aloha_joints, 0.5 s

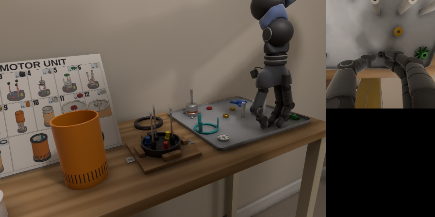R joints 79 68 -124 135 -60 -32 -95, 374 -367 28, -1 0 -100, -43 -90 1, 22, tips 0 -22 176, 15 22 178, -15 22 178. Torso joints 900. Base. Camera 163 308 307, 68 -66 -32, -71 -70 -7
[1.387, 1.178, -2.160, 2.352, -1.040, -0.558, -1.658, 0.14, 0.000, -0.022, 0.176, 0.015, 0.022, 0.178, -0.015, 0.022, 0.178, 0.900, 0.000, 0.000, 0.000]

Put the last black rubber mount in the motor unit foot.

[1.383, 1.180, -2.160, 2.351, -1.032, -0.562, -1.664, 0.09, 0.000, -0.018, 0.176, 0.015, 0.017, 0.178, -0.015, 0.017, 0.178, 0.900, 0.000, 0.000, 0.000]
